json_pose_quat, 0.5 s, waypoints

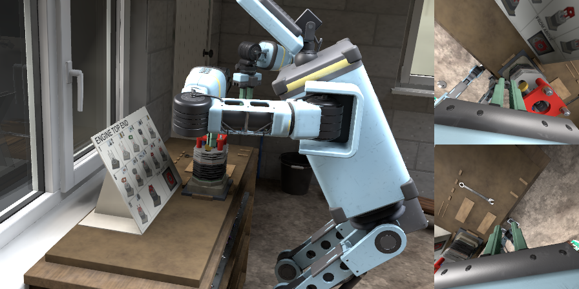R 349 -389 271, -1 -1 -100, -66 -75 1, 22. L 396 40 224, 1 1 -100, 57 -82 0, 12. Base. Camera 128 1473 665, 16 -94 -29, -98 -19 7
{"right": {"position": [0.349, -0.389, 0.271], "rotation": [0.008, 0.935, -0.356, 0.000], "gripper": 0.022}, "left": {"position": [0.396, 0.040, 0.224], "rotation": [0.003, -0.955, -0.297, -0.005], "gripper": 0.012}, "base": [0.000, 0.000, 0.000]}

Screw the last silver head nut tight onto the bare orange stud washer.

{"right": {"position": [0.349, -0.389, 0.272], "rotation": [0.007, 0.935, -0.356, 0.001]}, "left": {"position": [0.379, -0.023, 0.262], "rotation": [0.002, -0.900, -0.436, -0.005], "gripper": 0.000}}
